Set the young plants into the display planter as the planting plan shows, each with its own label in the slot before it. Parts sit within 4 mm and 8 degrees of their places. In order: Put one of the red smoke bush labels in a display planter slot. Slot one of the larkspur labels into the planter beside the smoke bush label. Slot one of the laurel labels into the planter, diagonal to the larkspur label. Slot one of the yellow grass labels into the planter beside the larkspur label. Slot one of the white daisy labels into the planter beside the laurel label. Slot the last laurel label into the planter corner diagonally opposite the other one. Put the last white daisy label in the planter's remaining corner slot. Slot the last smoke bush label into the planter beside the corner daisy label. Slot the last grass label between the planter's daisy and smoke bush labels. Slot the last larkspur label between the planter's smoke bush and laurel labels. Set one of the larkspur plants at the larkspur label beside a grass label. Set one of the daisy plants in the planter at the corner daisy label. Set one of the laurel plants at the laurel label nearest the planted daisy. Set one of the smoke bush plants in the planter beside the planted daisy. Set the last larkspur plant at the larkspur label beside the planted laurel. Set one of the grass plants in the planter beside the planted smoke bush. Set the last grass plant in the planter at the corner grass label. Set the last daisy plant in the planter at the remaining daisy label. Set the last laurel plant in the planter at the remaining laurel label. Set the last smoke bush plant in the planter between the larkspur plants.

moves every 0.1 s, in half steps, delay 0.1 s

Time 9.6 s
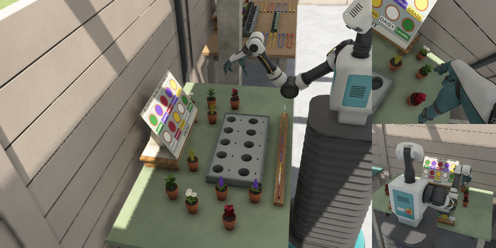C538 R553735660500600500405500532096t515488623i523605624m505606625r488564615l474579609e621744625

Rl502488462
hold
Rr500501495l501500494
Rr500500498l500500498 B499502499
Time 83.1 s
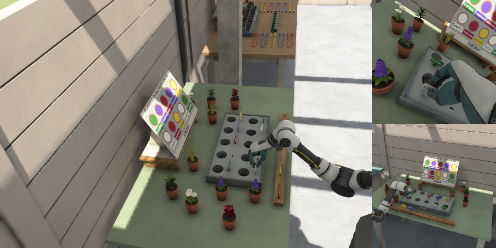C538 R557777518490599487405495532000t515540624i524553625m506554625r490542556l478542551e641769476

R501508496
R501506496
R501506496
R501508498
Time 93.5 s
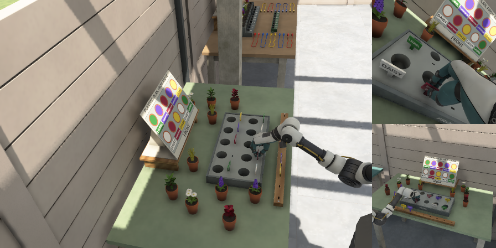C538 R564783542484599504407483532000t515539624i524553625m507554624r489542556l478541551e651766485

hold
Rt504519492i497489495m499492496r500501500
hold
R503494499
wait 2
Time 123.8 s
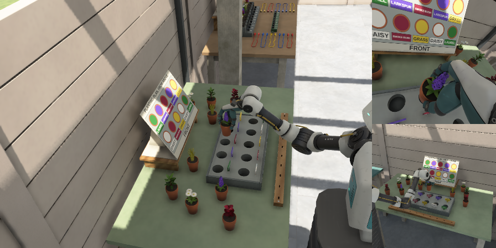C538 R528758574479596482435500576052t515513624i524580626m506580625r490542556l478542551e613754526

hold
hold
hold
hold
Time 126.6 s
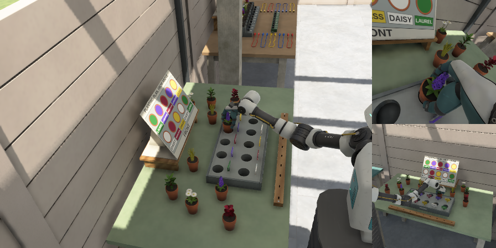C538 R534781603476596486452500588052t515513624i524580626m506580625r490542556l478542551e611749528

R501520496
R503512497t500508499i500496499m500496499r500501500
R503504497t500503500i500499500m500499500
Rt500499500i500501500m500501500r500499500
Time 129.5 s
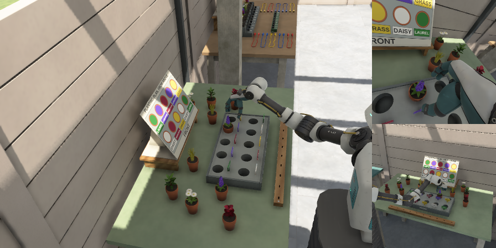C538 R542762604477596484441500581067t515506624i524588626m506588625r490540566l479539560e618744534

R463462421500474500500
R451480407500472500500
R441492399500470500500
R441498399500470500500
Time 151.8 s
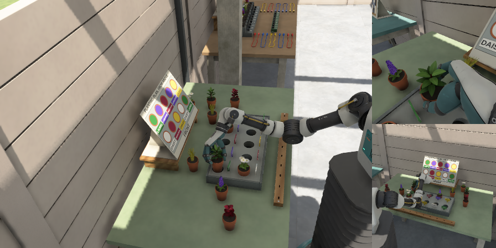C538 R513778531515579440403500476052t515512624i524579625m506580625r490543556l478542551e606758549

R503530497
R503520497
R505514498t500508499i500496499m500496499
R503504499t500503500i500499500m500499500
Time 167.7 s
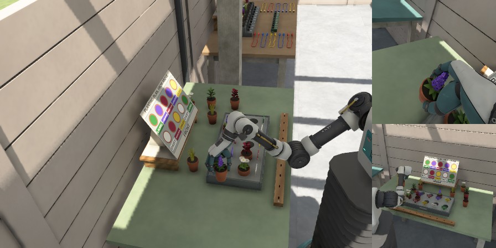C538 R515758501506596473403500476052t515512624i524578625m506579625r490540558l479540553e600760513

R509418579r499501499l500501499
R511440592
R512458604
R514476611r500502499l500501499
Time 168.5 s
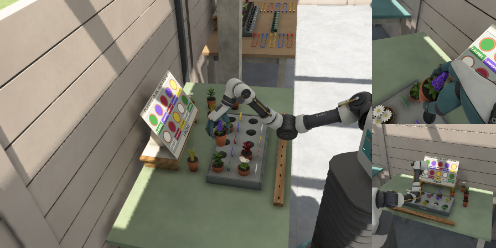C538 R519745541507596474403501476052t515512624i524578625m506579625r490543556l478542551e598749547

R509582564
R507592542
R506588524
R504570510
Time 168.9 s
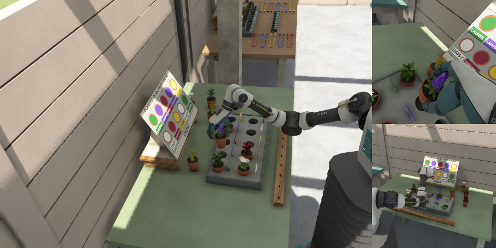C538 R520762554507596473403501476052t515512624i524578625m506579625r490543556l478542551e607753559

R504552501
R503530499
R501512498
hold
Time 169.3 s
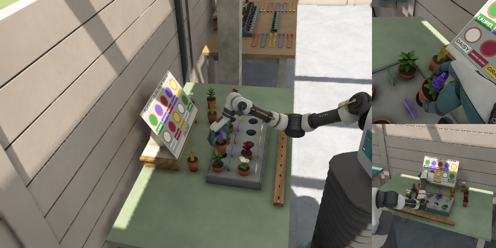C538 R520773555507596473403500476052t515512624i524578625m506579625r490543556l478542551e611758559

hold
R503496497
R503498497
R503508497
R503522499
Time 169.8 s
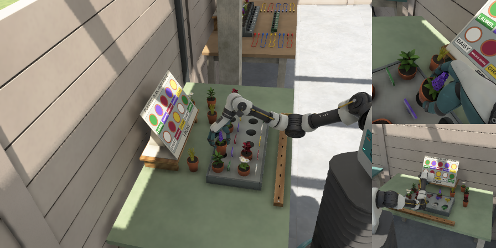C538 R520773555507596473403500476052t515512624i524578625m506579625r490543556l478542551e612758559

R503534497
R503540497
R503536497
R504530500
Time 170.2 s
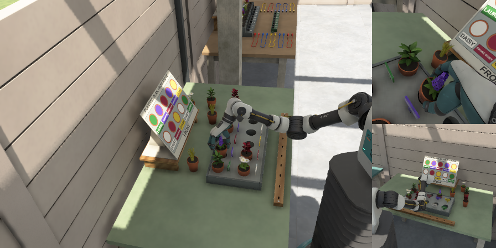C538 R520781554507596473403500476052t515512624i524578625m506579625r490543556l478542551e613760558

R503520499
R503512499t500508500i499497500m500496500
R503504497t500503500i500499500m500499500
Rt500499500i500501500m500501500
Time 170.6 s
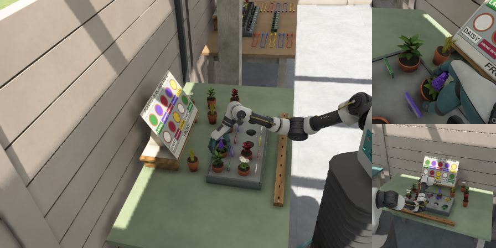C538 R520786555507596473403500476052t515512624i524579626m506579626r490543556l478542551e615762558

Rt500497500i500503500m500503500
R501496498t500495500i500505500m500504500
Ri500504500
Rt500499500i500504500m500503500r500499502l500499501
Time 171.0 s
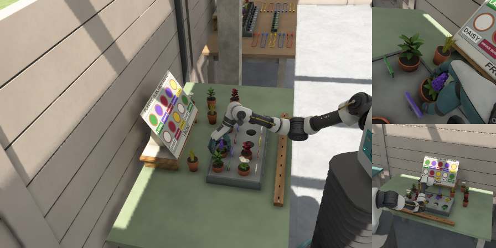C538 R520786555507596473403500476060t515508624i524583626m506583626r490543556l478542551e615762558

Ri500502500r500497503l501497503
Rr500498506l501498505
Rt500501500r500499504
Rl500500502
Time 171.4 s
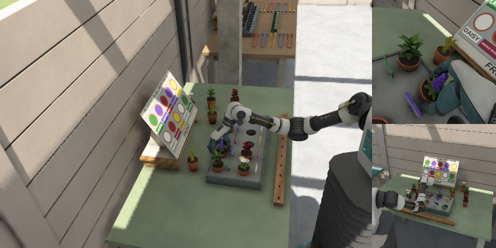C538 R520786555507596473403500476062t515508624i524585626m506585626r490540560l479539555e615762558

Rr500500502l500500502
Rr500500502
Rr500500502
R501486503t500498500i500503500m500503500r500500502l500500502
R499468513r500500502
R497446523500504500500t500498500r500500502
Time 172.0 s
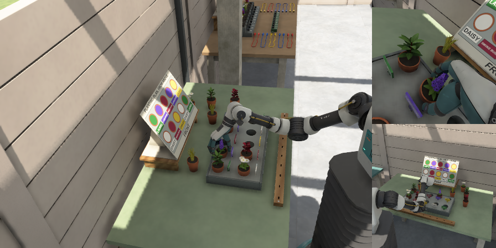C538 R520785555507596473403500476063t515508624i524586626m506585626r490541564l478539557e615762558

R494430530500510500500l501500501
R490424530497518501500
R487426527497528501500
R479434520497536501500
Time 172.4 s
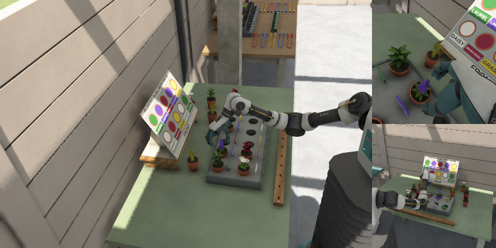C538 R518773561505596472402500482067t515506624i524588626m506588626r490541565l479539559e612756561

R470440512497540501500
R456450502497540501500
R447460494497540501500
R442474483497538501500
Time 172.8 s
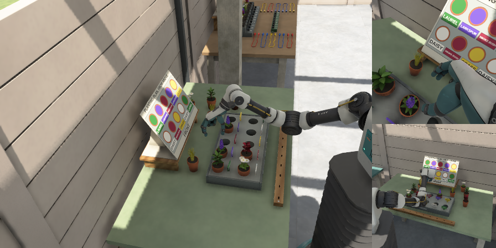C538 R512762564497595470400499509067t515506624i524588626m506588626r490541566l479539559e606753558

R439486476497538501500
R442496473497538501500
R446500472497536501500
R458502475499530502500
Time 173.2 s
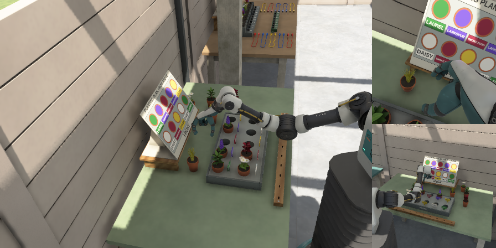C538 R499759560488594469407500536067t515506624i524588626m506588626r490541566l479539559e597748545

R468502479499522502500
R482502486500514500500
R492500493
hold
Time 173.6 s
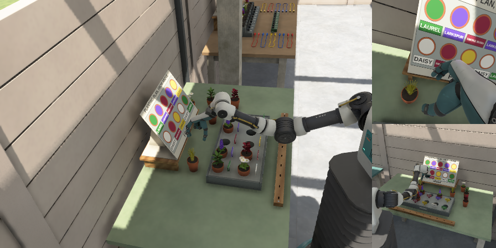C538 R491760556483594470414500551067t515506624i524588626m506588626r490541566l479539559e592745537

hold
hold
hold
R498514488
R493536480
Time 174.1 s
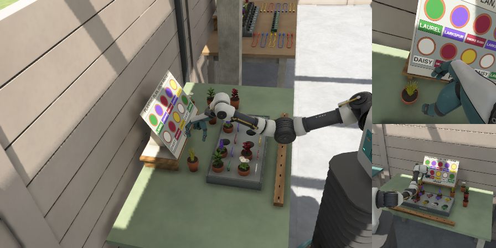C538 R491760556483594471414500551067t515506624i524588626m506588626r490541566l479539559e592745537

R486562471
R483572467501502503500
R484576465
R485570468
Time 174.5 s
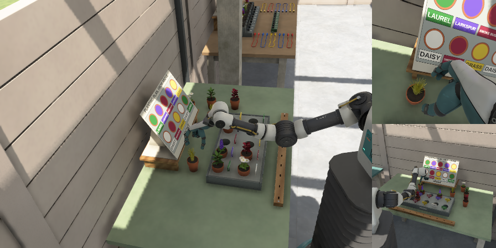C538 R488771551483594471414500551067t515506624i524588626m506588626r490541566l479539559e593748533

R488556471
R490546477
R494530483
R496520488t500506500i500495500m500494500
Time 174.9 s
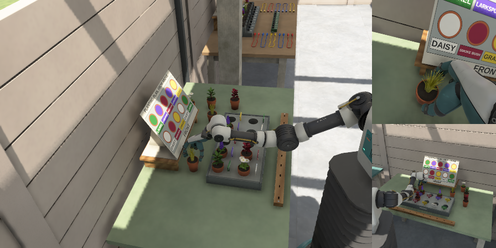C538 R485784546482594471414500552067t515506624i524588626m506588626r490541566l479539559e593749529

R499508493t500512500i500489500m500488500
Ri500489500m500488500
Rt500501500i500488500m500488500
Rt500501500i499500500m500499499
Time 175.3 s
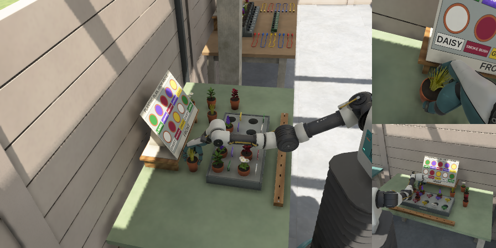C538 R484788544482594471414499552053t515512625i524580626m506580626r490541566l479539559e592748527

Rt501507499i499500499m500498498r500500499l500500499
Rt501515499i499500499m500499498r500500497l500500497
Rt501513499m500497499
R503484497500498500500i500495500m500494499r500500497
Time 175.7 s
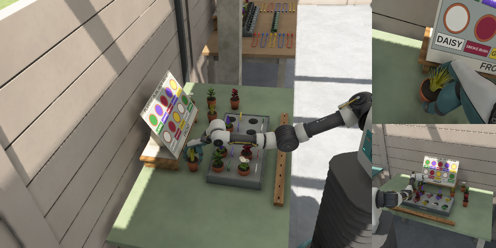C538 R484788544482594471414499552053t515512624i524580625m506579625r490541565l479539558e592748527

R504466495500496500500r500500497l501501498
R511442487500492500500t500510499l501501498
R521424474500484500500r500500497l501501498
R533412459500478500500t500511499l500500498
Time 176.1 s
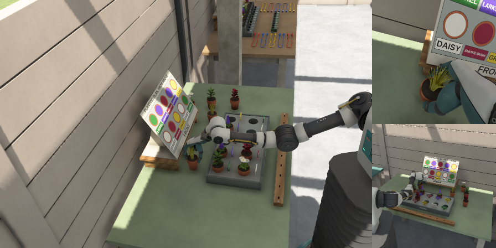C538 R484782543483594470413500549052t515512624i524579625m506580625r490541561l479540555e592748528

R540402449500474500500r500501497l500500498
R544400442500472500500
R544398438500470500500r500501498l500501498
R543402440500470500500
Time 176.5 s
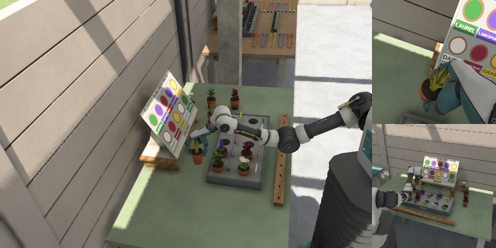C538 R492764534487594468406499534052t515512624i524579626m506579625r490541558l479540553e593751527

R540408443500472500500r499501498
R536422454499476497500
R527438464499482497500
R518460477500488500500
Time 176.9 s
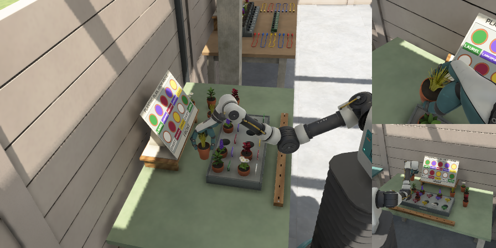C538 R500747523494594467401499516052t515512624i524579626m506579625r490542556l478541551e591748524

R510480487
hold
hold
hold
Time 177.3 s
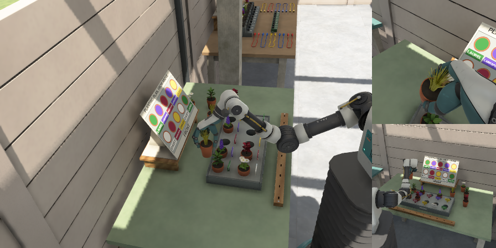C538 R502742520495594466401499511052t515512624i524579626m506579625r490542556l478541551e591746523

B500499500
B499496501
B497493503
B496489505
B495484506
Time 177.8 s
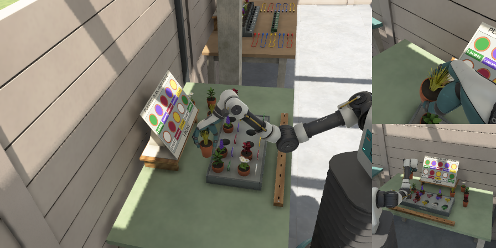C538 R502742521496594466401499511052t515512624i524579626m506579625r490542556l478541551e591746525

B493481507
B491477508
B491474509
B490471511
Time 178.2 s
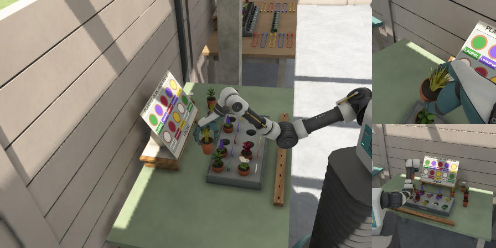C538 R503742526496594466400499509052t515512624i524579626m506579625r490542556l478541551e592746532

B489467512
B488464513
B487462514
B486460515
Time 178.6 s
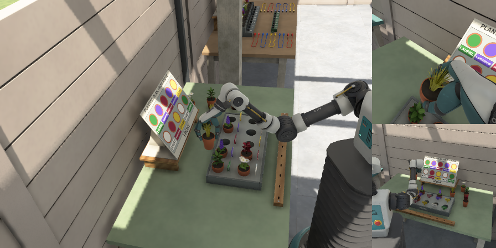C538 R505742534498594466400499505052t515512624i524579626m506579625r490542556l478541551e594746543

B485458516
B484455517
B484453517
B484453517
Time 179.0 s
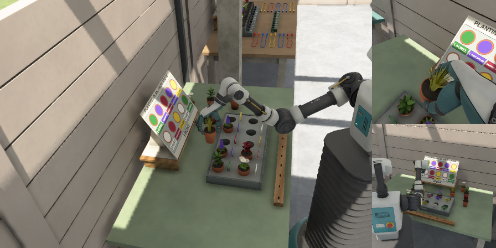C538 R507742545499594466400499500052t515512624i524579626m506579625r490542556l478541551e595746558

B484452518
B484451519
B483451518
B483450518
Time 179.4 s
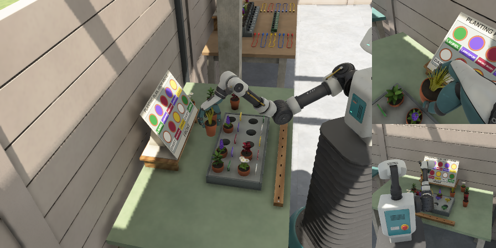C538 R509742558501594466400499495052t515512624i524579626m506579625r490542556l478541551e596746576

B483451518
B484452518
B484453518
B484454517
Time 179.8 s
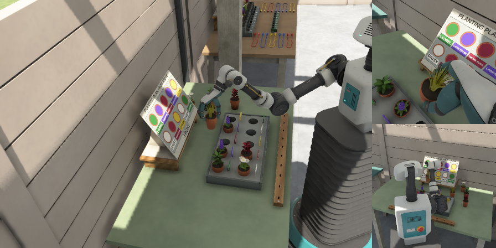C538 R510742571503594466401499489052t515512624i524579626m506579625r490542556l478541551e596746593

B485457516
R503494497500500500500 B485457516
B486460515
B487462514
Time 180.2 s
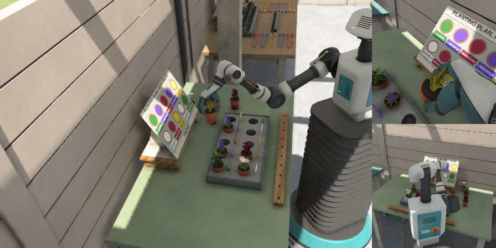C538 R511742583505594466401499484052t515512624i524579626m506579625r490542556l478541551e595746609

B488465513
B489468512
B490471511
B491475509
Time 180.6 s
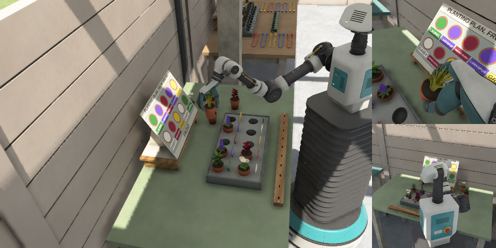C538 R510742592506594466402499480052t515512624i524579626m506579625r490542556l478541551e594746622

B492478508
B494482507
B495485506
B496489504
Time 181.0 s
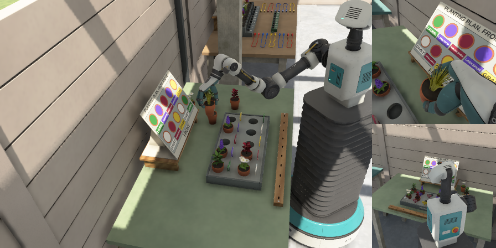C538 R510742598507594466403499477052t515512624i524579626m506579625r490542556l478541551e593746630

B498493502
B499497501
hold
hold
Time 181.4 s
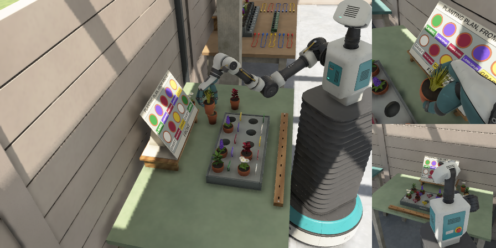C538 R510742600507594466403499476052t515512624i524579626m506579625r490542556l478541551e592746633

hold
hold
R519504490500492500500
R538514474500484500500
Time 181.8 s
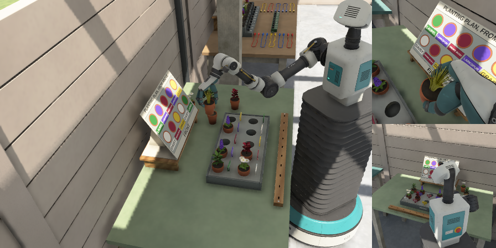C538 R510742600507594467403499476052t515512624i524579626m506579625r490542556l478541551e592746633

R562524458500474500500
R576530449500466500500
R585536443500462500500
R588538440500460500500
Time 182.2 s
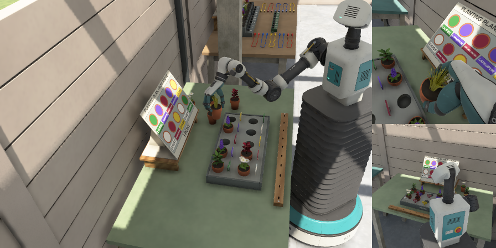C538 R521747593513594468408499461052t515512624i524579626m506579625r490542556l478541551e597752631

R591540439500458500500
R591542439501458498500
R588546440501458498500
R585548443501460498500
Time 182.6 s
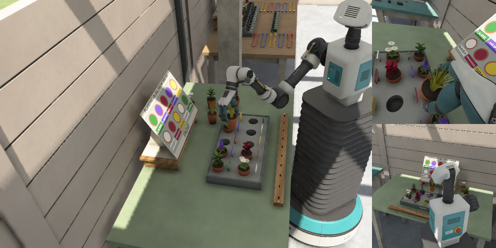C538 R539756581521594474423499436052t515512624i524579626m506579625r490542556l478541551e607761625

R576552450500462500500
R561552460500468500500
R538546474501476498500
R521538485501484498500
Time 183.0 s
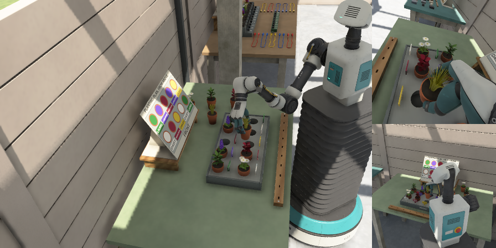C538 R554767572527594480442500418052t515512624i524579626m506579625r490542556l478541551e617766618

R509520495498492499500
hold
hold
hold
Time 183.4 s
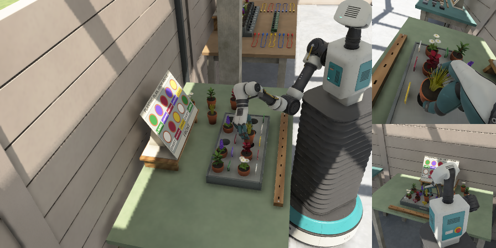C538 R557773570530594482449500414052t515512624i524579626m506579625r490542556l478541551e619768618

R503510499
R503524499
R503536499t500511499m500495500r500501500l500501500
R503538499
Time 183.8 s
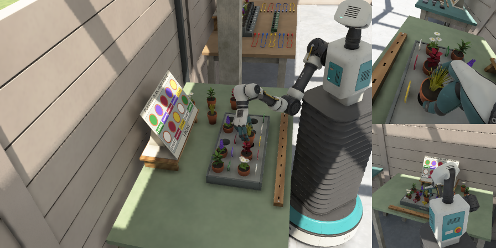C538 R557776570530594482449500414052t515512624i524579626m506579625r490542556l478541551e620769619

R504536500
R504528500
R504522500
R503514499t501508499i500496499m500496499
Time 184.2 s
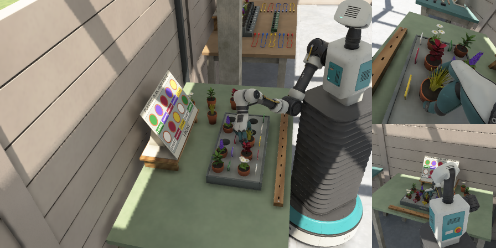C538 R557784570530594482449500414052t514512624i524579626m506580626r490543556l478542551e622772620

Rt500503500i500499500m500499500
Rt500499500i500501500m500501500
R503496499t500497500i500504500m500503500
Rt500496500i500505500m500505500
Ri500504500
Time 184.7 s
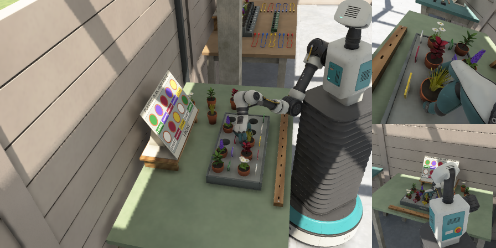C538 R557785570530594482448500414056t514510624i524581625m506581626r490543556l478542551e623772621

Rt500499500m500503500r500499502l500499501
Rr500498504l501498505
Rt501500500r500499503l500499503
Rt501500500r500499506l501498505
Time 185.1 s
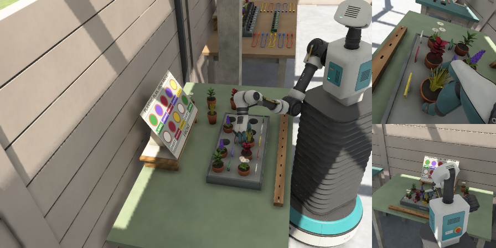C538 R557785570530594482448500414062t514508624i524585625m506585626r490542558l478541553e623772621

Ri499500500l501499504
Rr500499505l501499504
Rr500500502
Rm500500499r500500502l500500501
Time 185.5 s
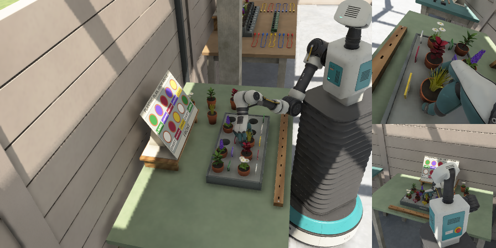C538 R557785570530594482448500414062t515508624i524585625m506586626r490541564l479539558e623772621

R497486501t500497500i500503500m500503499
R491466507
R479442515m500502500
R469422524502502501500t500499500
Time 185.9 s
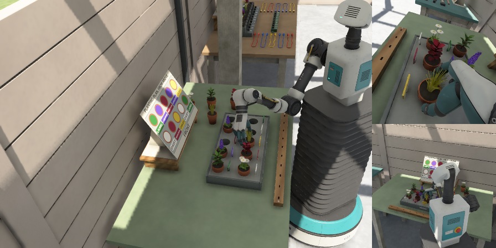C538 R556781571530594482448500414067t515506624i523587625m506588625r490541566l479539559e621771621

R459416538502506501500
R449420557500508500500
R442436576500508500500
R438450590500510500500
